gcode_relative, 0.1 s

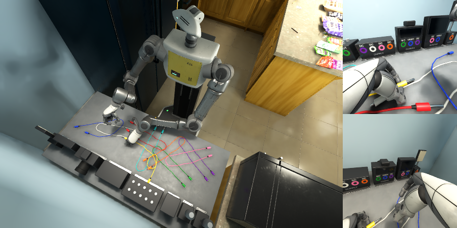R 560 -310 165, 26 27 -93, 71 -71 0, 10, tips 17 32 122, 18 70 124, 7 47 80, -11 44 71. L 574 -219 4, 1 -51 -86, -100 -3 0, 1, tips 18 -40 123, 18 -67 124, 7 -47 81, -11 -43 71. Base. Camera 839 231 1229, -44 -18 -88, -44 90 4

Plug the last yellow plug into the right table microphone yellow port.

T1 G91 G1 X0.0 Y0.0 Z0.0 A0.0 B0.0 C0.0 S9.9
T2 G91 G1 X0.0 Y0.0 Z0.0 A0.0 B0.0 C0.0 S0.1
T2 M100 (thumb) 1.1 -16.6 -8.9
T2 M100 (index) 2.9 14.7 -9.9
T2 M100 (middle) 0.0 0.0 -2.0
T2 M100 (ring) 0.1 0.5 -3.0
